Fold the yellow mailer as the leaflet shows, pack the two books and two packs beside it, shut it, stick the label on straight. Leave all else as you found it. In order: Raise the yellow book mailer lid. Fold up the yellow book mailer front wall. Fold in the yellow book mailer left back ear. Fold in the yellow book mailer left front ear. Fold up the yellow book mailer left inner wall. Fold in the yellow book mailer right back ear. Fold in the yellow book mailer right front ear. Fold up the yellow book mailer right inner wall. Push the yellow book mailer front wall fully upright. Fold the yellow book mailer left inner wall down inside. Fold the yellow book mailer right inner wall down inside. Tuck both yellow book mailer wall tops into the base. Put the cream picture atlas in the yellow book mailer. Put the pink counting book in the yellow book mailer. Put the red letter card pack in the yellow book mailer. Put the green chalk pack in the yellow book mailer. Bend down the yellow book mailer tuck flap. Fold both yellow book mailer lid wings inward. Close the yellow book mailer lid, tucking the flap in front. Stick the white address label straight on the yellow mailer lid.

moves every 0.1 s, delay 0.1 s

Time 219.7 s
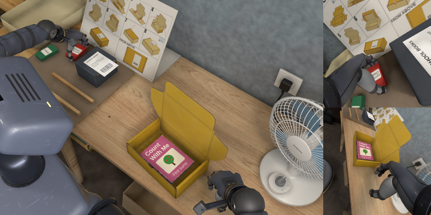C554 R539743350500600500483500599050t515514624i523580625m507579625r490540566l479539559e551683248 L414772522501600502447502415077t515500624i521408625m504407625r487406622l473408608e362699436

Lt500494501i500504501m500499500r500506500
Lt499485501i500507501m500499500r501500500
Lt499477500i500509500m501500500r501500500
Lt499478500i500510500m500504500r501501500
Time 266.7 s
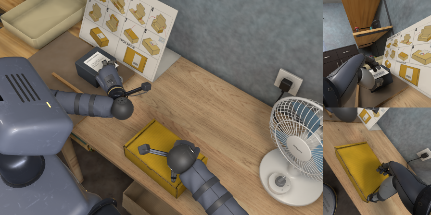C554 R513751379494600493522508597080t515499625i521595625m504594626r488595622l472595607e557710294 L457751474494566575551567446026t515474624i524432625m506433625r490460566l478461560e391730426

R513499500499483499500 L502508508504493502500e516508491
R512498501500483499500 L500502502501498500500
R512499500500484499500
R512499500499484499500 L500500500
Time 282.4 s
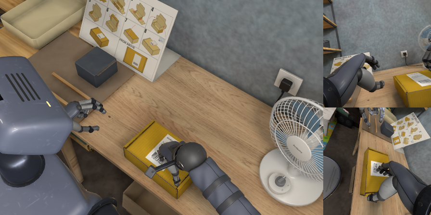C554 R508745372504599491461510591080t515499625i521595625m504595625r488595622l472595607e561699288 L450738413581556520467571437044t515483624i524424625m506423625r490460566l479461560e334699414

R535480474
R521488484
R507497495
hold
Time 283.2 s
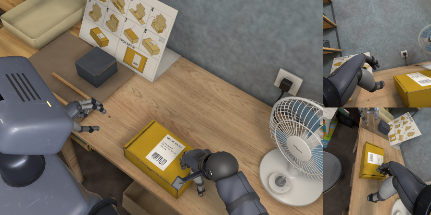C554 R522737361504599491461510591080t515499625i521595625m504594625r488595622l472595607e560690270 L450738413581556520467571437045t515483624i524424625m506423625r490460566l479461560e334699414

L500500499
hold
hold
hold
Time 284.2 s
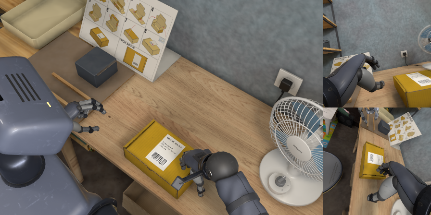C554 R522737361504599491461510591080t515499625i521595625m504594625r488595622l472595607e560690270 L450738412581556520467571437045t515483624i524424625m506423625r490460566l479461560e334699414

done
